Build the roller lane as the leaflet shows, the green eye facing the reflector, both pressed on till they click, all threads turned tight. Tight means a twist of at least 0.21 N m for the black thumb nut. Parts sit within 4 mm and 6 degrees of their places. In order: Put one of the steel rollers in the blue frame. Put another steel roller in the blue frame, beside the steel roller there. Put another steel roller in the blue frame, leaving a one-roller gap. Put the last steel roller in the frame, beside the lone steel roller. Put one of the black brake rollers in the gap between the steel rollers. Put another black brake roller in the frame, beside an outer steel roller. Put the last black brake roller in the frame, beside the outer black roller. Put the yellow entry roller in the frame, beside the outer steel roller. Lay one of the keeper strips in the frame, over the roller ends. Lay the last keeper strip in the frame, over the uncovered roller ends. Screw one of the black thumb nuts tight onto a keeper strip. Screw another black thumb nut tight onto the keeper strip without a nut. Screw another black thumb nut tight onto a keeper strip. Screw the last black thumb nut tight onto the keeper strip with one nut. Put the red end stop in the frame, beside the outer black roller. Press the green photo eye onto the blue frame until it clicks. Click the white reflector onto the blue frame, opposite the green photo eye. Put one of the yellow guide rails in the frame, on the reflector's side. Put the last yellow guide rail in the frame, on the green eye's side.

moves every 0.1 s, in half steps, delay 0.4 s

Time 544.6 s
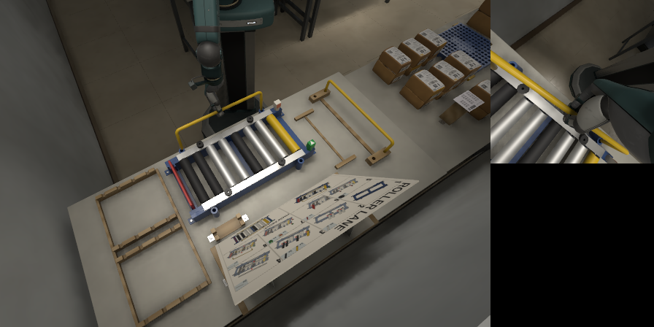C564 R470683393530580447460561569000t516541622i520552625m505553623e472558461

hold
hold
hold
hold
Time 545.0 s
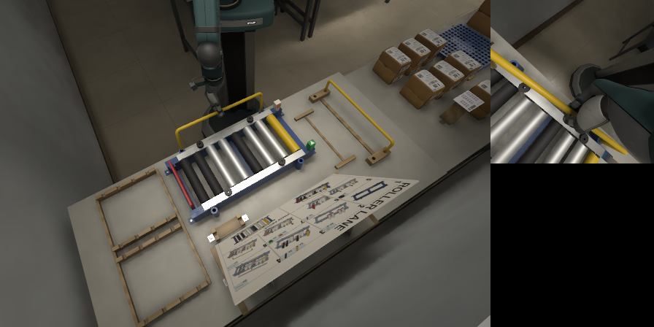C564 R470683392531580448459561568000t516541622i520552625m505553623e472558460

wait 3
R501500501
R501504501
R501506501
R501506501
R500506503
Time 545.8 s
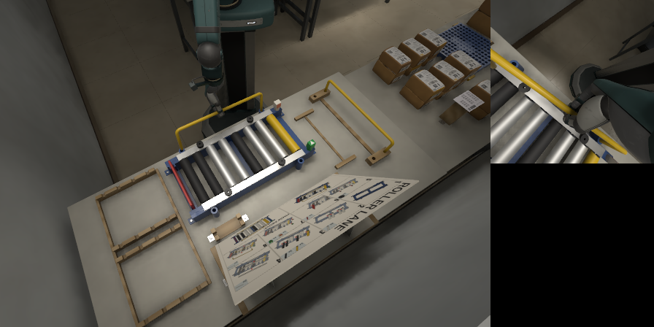C564 R470683392531580448459561568000t516541622i520552625m505553623e472558460

R500506503
hold
Rt501505498
hold
